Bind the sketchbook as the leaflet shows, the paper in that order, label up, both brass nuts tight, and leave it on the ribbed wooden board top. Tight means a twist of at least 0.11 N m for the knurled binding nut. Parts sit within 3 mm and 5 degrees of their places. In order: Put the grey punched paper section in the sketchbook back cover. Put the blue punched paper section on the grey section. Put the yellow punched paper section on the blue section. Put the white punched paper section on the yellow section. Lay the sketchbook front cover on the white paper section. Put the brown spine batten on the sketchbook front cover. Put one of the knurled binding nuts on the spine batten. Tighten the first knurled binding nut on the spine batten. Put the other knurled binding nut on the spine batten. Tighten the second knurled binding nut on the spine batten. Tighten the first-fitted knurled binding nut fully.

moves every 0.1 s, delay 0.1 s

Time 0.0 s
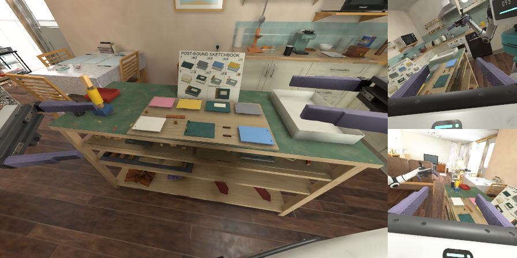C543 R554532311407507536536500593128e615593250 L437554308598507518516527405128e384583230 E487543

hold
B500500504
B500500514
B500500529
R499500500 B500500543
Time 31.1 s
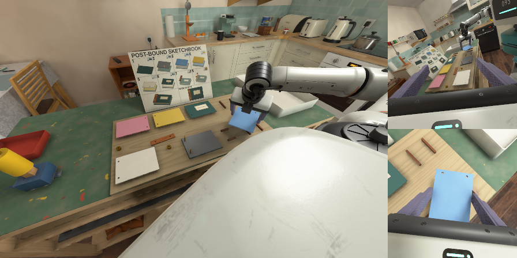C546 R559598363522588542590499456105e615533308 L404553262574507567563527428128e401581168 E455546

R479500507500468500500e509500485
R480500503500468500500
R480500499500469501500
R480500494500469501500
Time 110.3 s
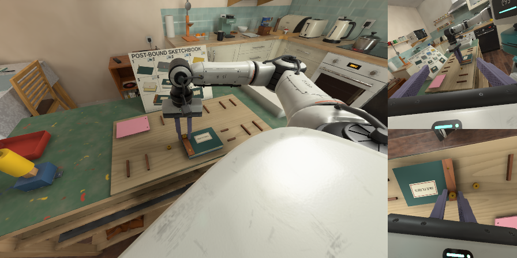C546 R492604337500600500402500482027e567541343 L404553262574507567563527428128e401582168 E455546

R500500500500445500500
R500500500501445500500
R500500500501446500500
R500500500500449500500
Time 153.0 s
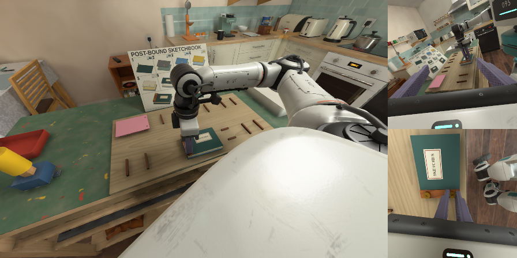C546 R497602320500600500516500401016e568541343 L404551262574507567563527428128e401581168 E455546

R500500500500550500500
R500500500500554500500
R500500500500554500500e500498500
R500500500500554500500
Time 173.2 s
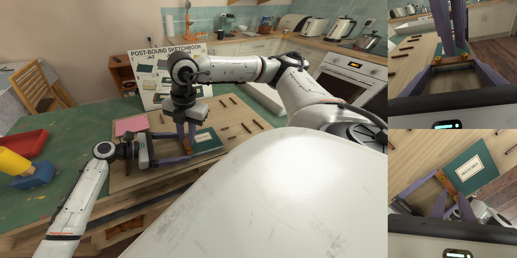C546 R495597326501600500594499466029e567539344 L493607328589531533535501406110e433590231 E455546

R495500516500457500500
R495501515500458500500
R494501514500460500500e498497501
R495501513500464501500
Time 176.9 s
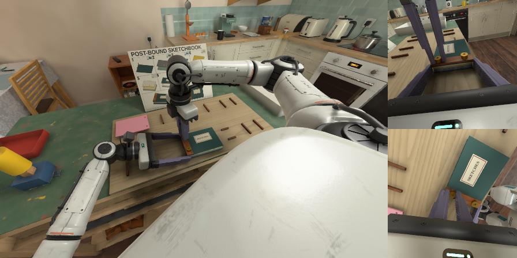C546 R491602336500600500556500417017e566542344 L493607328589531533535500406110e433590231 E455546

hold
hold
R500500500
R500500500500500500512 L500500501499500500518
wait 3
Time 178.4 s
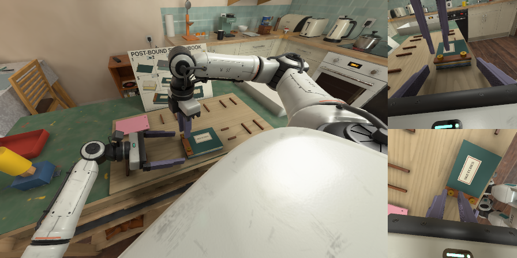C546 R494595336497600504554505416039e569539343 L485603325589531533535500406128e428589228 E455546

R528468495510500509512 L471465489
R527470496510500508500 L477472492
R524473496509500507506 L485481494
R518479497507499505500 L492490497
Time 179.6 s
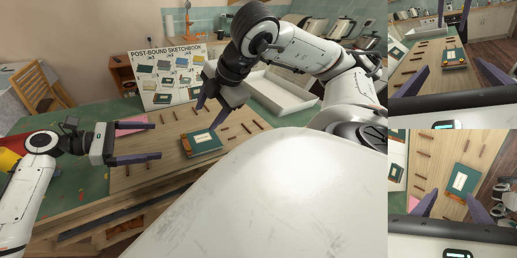C546 R511574333478594526550534420077e596534330 L471586320589531533534500406128e418584226 E455546

hold
hold
hold
hold
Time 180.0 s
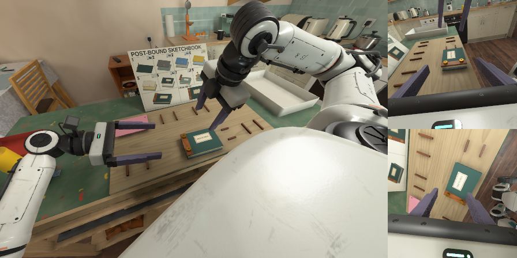C546 R511574333478594526550534420077e596534330 L471586320589531533535500406128e418584226 E455546

hold
hold
hold
hold
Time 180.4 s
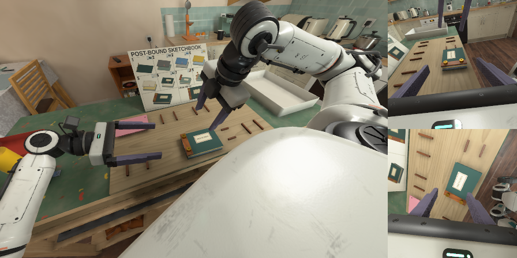C546 R511574333478594526550534420077e596534330 L471586320589531533535500406128e418584226 E455546

done
